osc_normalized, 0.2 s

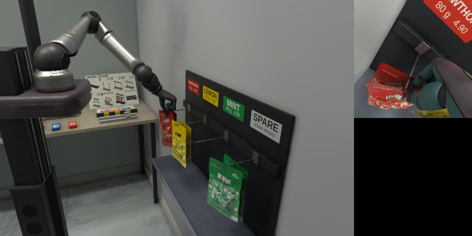R 478 219 1096, 0 0 -100, 96 28 0, 0, tips 13 41 125, 16 56 126, 6 43 70, -9 40 62, -21 40 57. Camera 438 -947 1522, 7 93 -36, 100 -8 0

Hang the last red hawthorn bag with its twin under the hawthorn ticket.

[0.000, 0.000, 0.000, 0.000, 0.000, 0.000, 1.00, 0.000, 0.000, 0.000, 0.000, 0.000, 0.000, 0.000, 0.000, 0.000, 0.000, 0.000, 0.000, 0.000, 0.000, 0.000]
